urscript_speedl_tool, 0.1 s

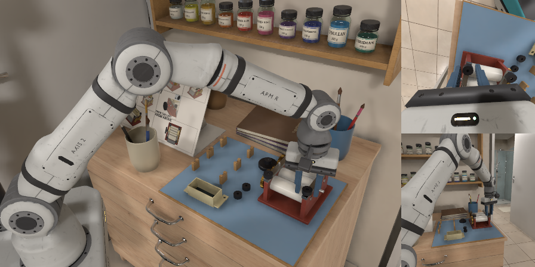R 219 606 615, 0 100 0, -93 0 36, 32. Camera 722, -4 57 82, 100 7 0

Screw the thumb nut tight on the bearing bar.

speedl(in_tool([0.001, -0.005, -0.001, 0.00, -0.01, -2.03]), a=5)
rq_move(180)
